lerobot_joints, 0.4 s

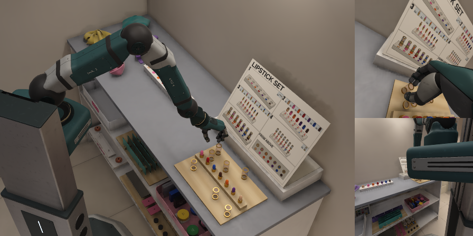R joints 59 54 104 -15 3, 369 -489 89, 3 1 -100, 47 -88 0, 26, tips 15 26 124, 24 67 125, 7 68 125. Torso joints 779. Base. Camera -798 -753 1401, 66 24 -71, 35 -94 1
{"j1.pos": 59.4, "j2.pos": 54.1, "j3.pos": 104.0, "j4.pos": -15.2, "j5.pos": 3.1, "grip.pos": 27, "thumb_x.pos": 14.6, "thumb_y.pos": 26.4, "thumb_z.pos": 124.2, "index_x.pos": 23.7, "index_y.pos": 67.3, "index_z.pos": 125.2, "middle_x.pos": 6.6, "middle_y.pos": 67.6, "middle_z.pos": 125.0, "t1.pos": 779.2, "forward.pos": 0.0, "left.pos": 0.0, "turn_left.pos": 0.0}

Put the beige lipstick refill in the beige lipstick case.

{"j1.pos": 68.8, "j2.pos": 55.8, "j3.pos": 98.8, "j4.pos": -11.6, "j5.pos": 1.8, "grip.pos": 27, "thumb_x.pos": 14.7, "thumb_y.pos": 26.1, "thumb_z.pos": 124.2, "index_x.pos": 23.7, "index_y.pos": 67.4, "index_z.pos": 125.2, "middle_x.pos": 6.6, "middle_y.pos": 67.2, "middle_z.pos": 125.0, "t1.pos": 779.2, "forward.pos": 0.0, "left.pos": 0.0, "turn_left.pos": 0.0}
